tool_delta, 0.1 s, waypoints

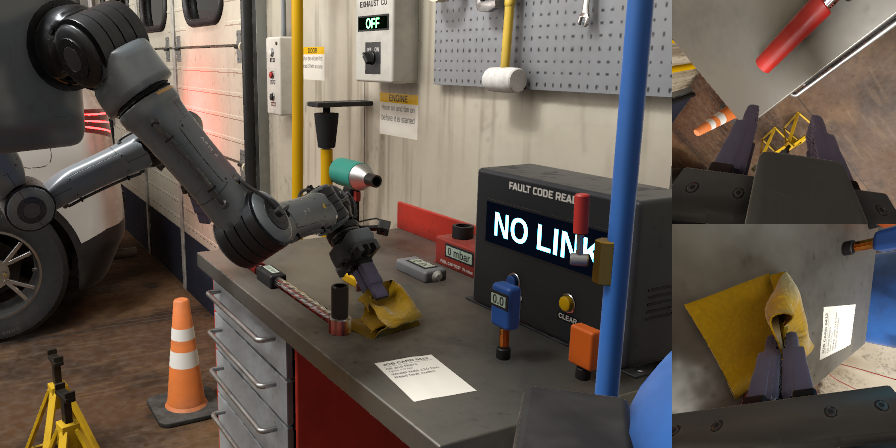R 77 434 1313, 43 69 -58, 41 -72 -56, 6. L -289 347 1668, 17 93 33, -41 37 -84, 50. Base. Camera 493, 0 22 98, 100 0 0

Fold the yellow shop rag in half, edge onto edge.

R499499501500500500495 L500500500 B500500500
